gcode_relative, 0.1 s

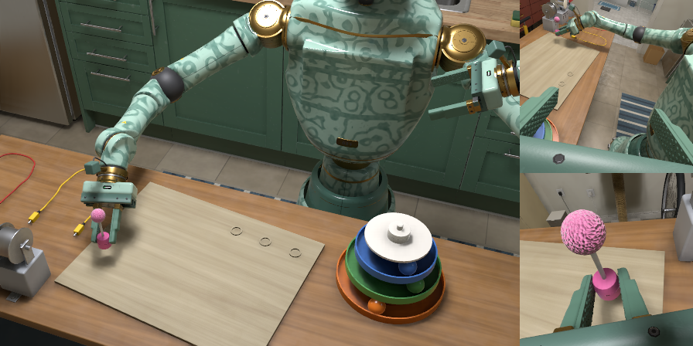R 718 -432 71, 83 20 -51, 22 -97 -1, 28. L 399 198 348, 3 -90 -44, -100 -4 1, 110. Camera 1498 161 1043, -72 -22 -65, -29 96 -1

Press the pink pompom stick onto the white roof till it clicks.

T1 G91 G1 X-3.5 Y19.9 Z7.8 A-0.2 B0.4 C1.9 S0.2
